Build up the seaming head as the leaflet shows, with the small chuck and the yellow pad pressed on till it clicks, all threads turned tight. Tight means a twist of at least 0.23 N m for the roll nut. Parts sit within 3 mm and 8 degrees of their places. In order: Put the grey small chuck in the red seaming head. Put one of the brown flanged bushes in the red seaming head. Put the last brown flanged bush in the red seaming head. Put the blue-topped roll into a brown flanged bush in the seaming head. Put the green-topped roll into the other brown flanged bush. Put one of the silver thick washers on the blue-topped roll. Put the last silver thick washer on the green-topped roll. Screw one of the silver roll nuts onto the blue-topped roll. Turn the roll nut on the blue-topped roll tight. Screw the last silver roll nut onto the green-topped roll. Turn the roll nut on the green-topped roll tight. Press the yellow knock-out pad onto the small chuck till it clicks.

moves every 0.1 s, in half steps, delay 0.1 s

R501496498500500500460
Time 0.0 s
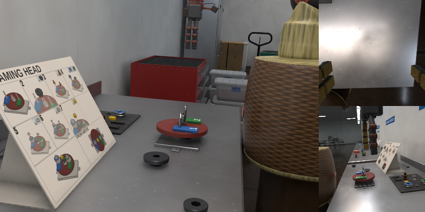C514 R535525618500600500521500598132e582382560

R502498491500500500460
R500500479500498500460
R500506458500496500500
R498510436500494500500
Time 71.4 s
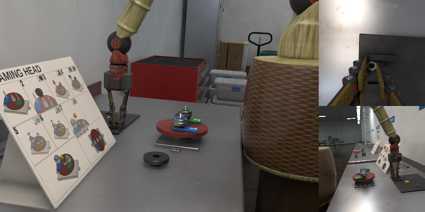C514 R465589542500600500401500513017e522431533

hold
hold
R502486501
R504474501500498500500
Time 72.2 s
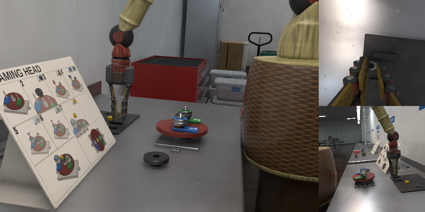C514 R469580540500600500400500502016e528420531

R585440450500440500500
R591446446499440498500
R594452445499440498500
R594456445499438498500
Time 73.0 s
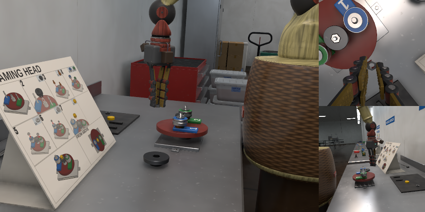C514 R504561518499600501432500427016e552397517

R568488461499440498500
R554496470499442498500
R534504482499452498500
R518508491499464498500
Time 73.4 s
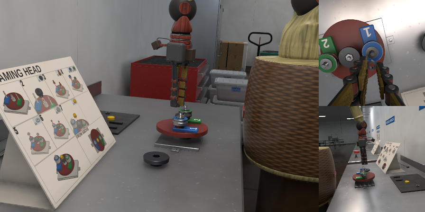C514 R516560510500600501467500406016e557394513

R510506497498480499500
R504500501498492501500
hold
hold
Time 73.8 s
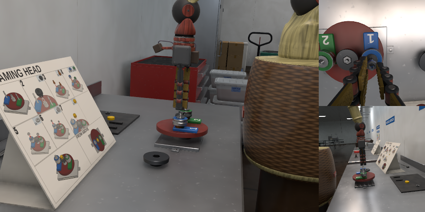C514 R518561509500600500479500402016e557394513

hold
R502504501
R502510501
R502512501
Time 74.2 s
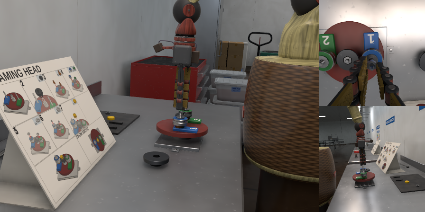C514 R518562509500600500479500402016e556395513

R501510502
R502510501
R502510501
R502508501
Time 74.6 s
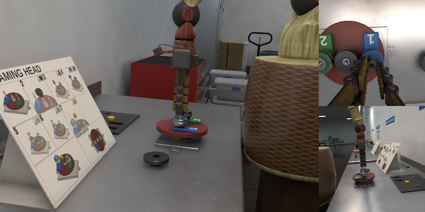C514 R518565509500600500479500402016e554397513

R502506501
hold
hold
R505502503500544500500
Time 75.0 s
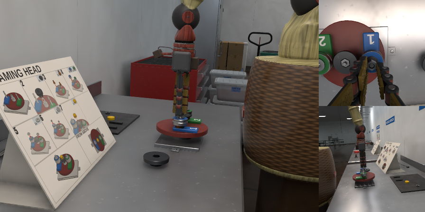C514 R518566509500600500479500402016e553398513

R506502505500590500500
R506502505500616500500
R507502504500618500500
R507500504500618500500
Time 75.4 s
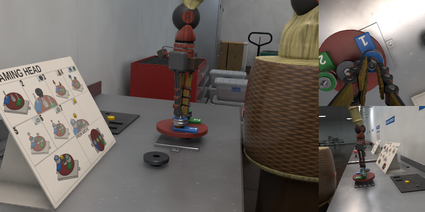C514 R518566510500600500428500431016e554398513

R507500504500618500500
R509500502500618500500
R509500502498618501500
R508500500498618501500
